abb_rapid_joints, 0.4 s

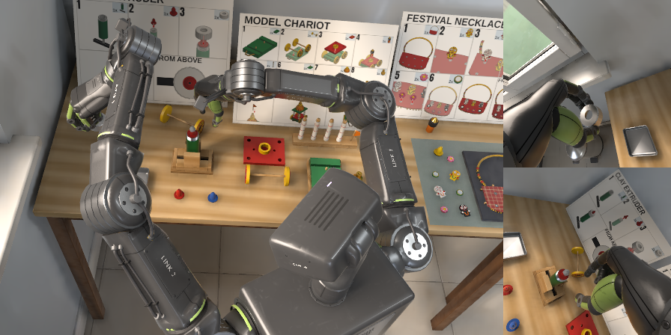R joints 112 19 -81 86 -101 88 -122, 527 -14 195, -1 0 -100, 99 17 -1, 20, tips 15 22 124, 15 71 125, 6 43 74, -10 40 66, -21 39 60. L joints 136 15 -122 56 99 -112 99, 547 235 276, -1 -2 -100, -24 -97 2, 32, tips 15 -24 124, 24 -71 125, 7 -70 125, -10 -43 56, -22 -42 51. Torso joints 222. Base. Camera -202 369 1132, 48 -35 -81, -49 -87 9
T_ROB_R: MoveAbsJ [112.4,19.4,-81.1,86.3,-100.7,87.9,-122.3], vmax, fine, tool0;
T_ROB_R: g_MoveTo 19.7;
T_ROB_R: Set_thumb [14.9,22.4,124.5];
T_ROB_R: Set_index [14.9,71.1,125.4];
T_ROB_R: Set_middle [6.3,43.3,74.4];
T_ROB_R: Set_ring [-9.9,40.2,66.4];
T_ROB_R: Set_little [-21.3,39.1,60.0];
T_ROB_L: MoveAbsJ [136.2,15.1,-121.6,56.5,98.6,-111.7,98.7], vmax, fine, tool0;
T_ROB_L: g_MoveTo 31.9;
T_ROB_L: Set_thumb [15.3,-23.6,124.0];
T_ROB_L: Set_index [24.2,-71.2,125.4];
T_ROB_L: Set_middle [6.6,-69.7,124.9];
T_ROB_L: Set_ring [-9.8,-43.4,55.5];
T_ROB_L: Set_little [-21.7,-41.6,51.0];
Set_torso [221.8];
Set_base [0.0,0.0,0.0];

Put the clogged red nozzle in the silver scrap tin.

T_ROB_R: MoveAbsJ [110.8,12.1,-83.1,79.2,-103.6,85.5,-120.8], vmax, fine, tool0;
T_ROB_R: Set_thumb [14.8,22.5,124.5];
T_ROB_R: Set_index [14.7,71.3,125.4];
T_ROB_R: Set_middle [5.7,44.1,74.6];
T_ROB_R: Set_ring [-9.9,40.0,66.8];
T_ROB_R: Set_little [-21.1,39.1,60.3];
T_ROB_L: MoveAbsJ [138.7,18.8,-124.4,53.8,96.2,-110.3,89.9], vmax, fine, tool0;
T_ROB_L: g_MoveTo 16.9;
T_ROB_L: Set_thumb [17.3,-39.6,120.0];
T_ROB_L: Set_index [22.8,-61.0,123.2];
T_ROB_L: Set_middle [6.5,-63.5,123.3];
T_ROB_L: Set_ring [-9.9,-43.6,55.1];
T_ROB_L: Set_little [-21.3,-41.6,51.0];
Set_base [-0.2,-0.1,0.0];
